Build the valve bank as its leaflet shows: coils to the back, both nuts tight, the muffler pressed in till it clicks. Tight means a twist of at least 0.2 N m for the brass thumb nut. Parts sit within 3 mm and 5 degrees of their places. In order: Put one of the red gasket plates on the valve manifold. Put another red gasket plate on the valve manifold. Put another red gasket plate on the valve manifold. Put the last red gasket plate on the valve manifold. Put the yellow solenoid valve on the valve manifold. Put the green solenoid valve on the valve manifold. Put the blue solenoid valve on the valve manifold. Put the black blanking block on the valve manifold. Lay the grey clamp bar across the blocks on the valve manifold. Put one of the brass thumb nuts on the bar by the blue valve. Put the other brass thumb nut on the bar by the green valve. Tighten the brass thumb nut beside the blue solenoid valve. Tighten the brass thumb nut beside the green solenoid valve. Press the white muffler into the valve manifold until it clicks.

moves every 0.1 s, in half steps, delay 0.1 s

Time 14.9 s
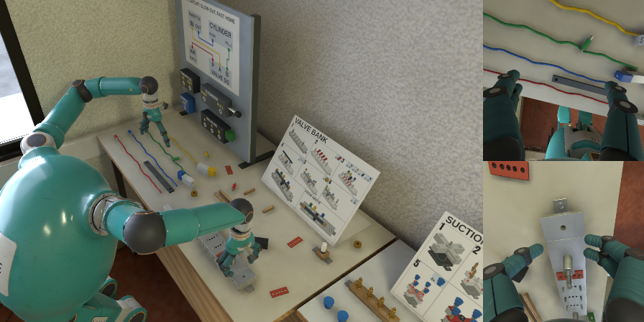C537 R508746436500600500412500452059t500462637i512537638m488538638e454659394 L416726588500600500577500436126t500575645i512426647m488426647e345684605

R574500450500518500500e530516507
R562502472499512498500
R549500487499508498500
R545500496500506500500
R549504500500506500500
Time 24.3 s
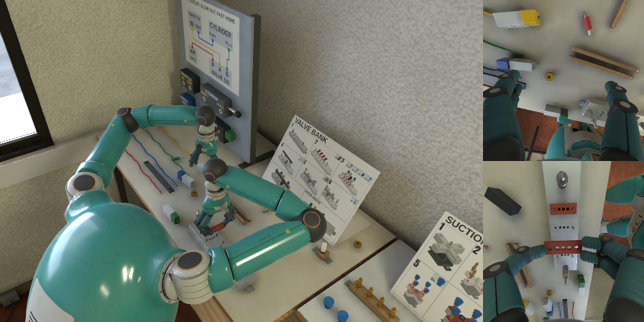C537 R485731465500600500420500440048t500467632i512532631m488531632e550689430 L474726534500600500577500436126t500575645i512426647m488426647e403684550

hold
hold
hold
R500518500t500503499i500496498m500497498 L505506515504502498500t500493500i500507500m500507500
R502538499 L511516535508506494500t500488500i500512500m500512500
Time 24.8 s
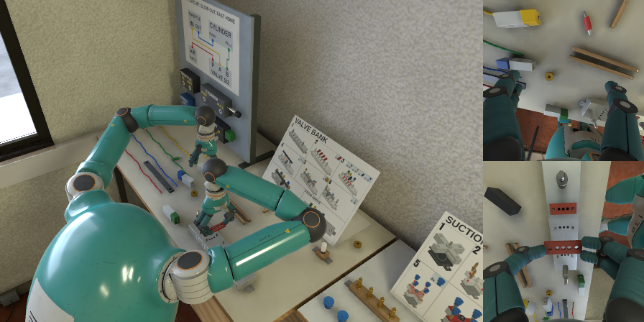C537 R485732465500600500420500440048t500467632i512531631m488531631e550689430 L474726535501600501577500436126t500574646i512428647m488428647e403684550

R504554498 L519528560515514490500t500489500i500511500m500511500
R503562496 L526536583524520486500t500491500i500511500m500511500
R501552497 L529540595531524482500t500493500i500511500m500511500
R501534497 L530542597537526480500t500494500i500511500m500511500
R500516500 L530542597538526481500t500494500i500511500m500511500
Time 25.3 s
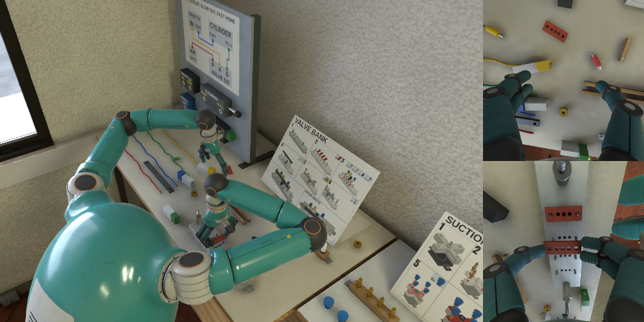C537 R486745465500600500420500440048t500466632i512531630m488531630e551698429 L481736557516596522564507424094t500558646i512446647m488446647e398689552

R500506500 L528542593537526484500t500494500i500511498m500511498
L526540583530520488500t500493500i500511494m500511494
L521536565521512492500t500492499i500512488m500512488
L514528542511506495500t500491498i500505493m500505493
L509522522t500491494i500504493m500504493
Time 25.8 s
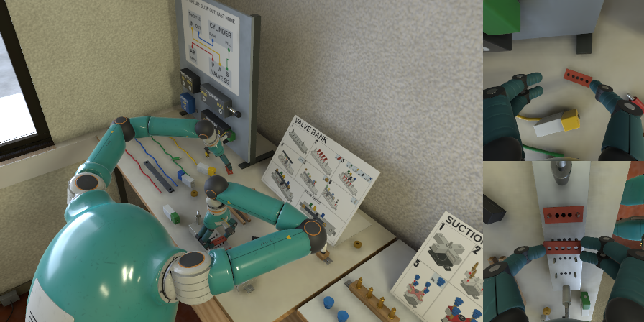C537 R486746465500600500420500440048t500466632i512531630m488531630e551698429 L488745577529587540553520418066t500547645i512464637m488464637e396696553

L503512510t500491492
L501506502
Lt500495493
Lt500497497i500501500m500501500
Lt500501500i500499500m500499500
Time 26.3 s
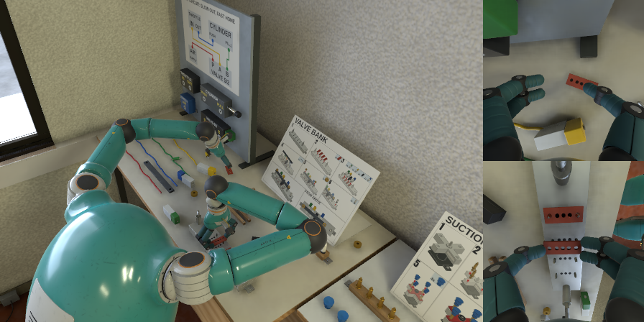C537 R486746465500600500420500440048t500466632i512531630m488531630e551698429 L488747578529587540553520418054t500536635i512465634m488465634e396697553

R500500496501500497500 Lt500499500i500501500m500501500
R500502491500498496500 Lt500500499i500499500m500499500
R501506493501498497500 Lt500499498
R501510497 Lt500499498
R502510499
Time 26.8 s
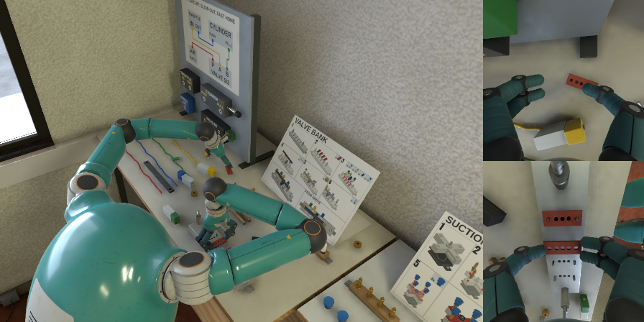C537 R486747463502600501420502440048t500466632i512531630m488531630e551699429 L488747578529587540553520418054t500536634i512465634m488465634e396697553

R500510500
R500512500
R500512500
R500512500
R500510500
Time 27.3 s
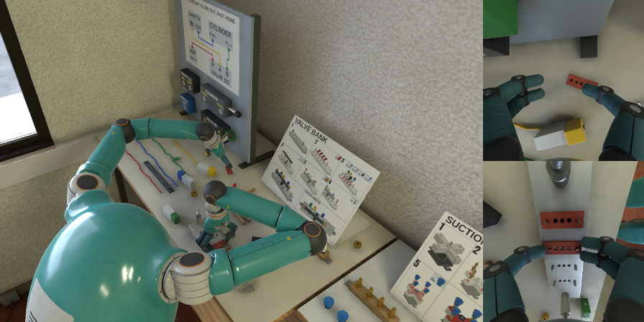C537 R486750464502600501420502440048t500466632i512531630m488531630e551701429 L488747578529587540553520418053t500535633i512465634m488465634e396697553

R502508499
hold
R500500500
hold
hold
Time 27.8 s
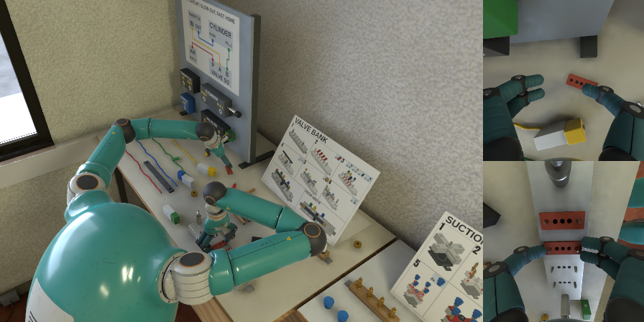C537 R486750464502600501420502439048t500466631i512531630m488531630e551701429 L488747578529587540553520418053t500535633i512465634m488465634e396697553

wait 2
Ri500497499m500498500
L502502499
L504510496
L508516494
L508520494
L504520496
L502516499
